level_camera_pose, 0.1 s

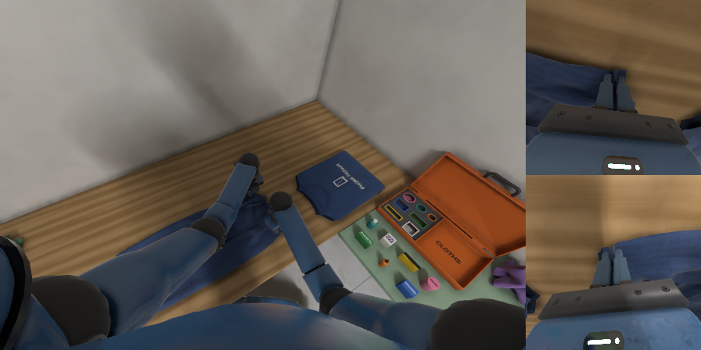R 58 834 327, 0 100 0, -75 0 -66, 10. L -50 832 494, 1 100 1, 86 -1 51, 10. Base. Head 3 54. Camera 1651, 0 81 58, 100 0 0
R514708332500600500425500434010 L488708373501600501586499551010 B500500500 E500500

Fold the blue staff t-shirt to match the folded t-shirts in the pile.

R514709331499600500425499434005 L487709373500600500586500551005
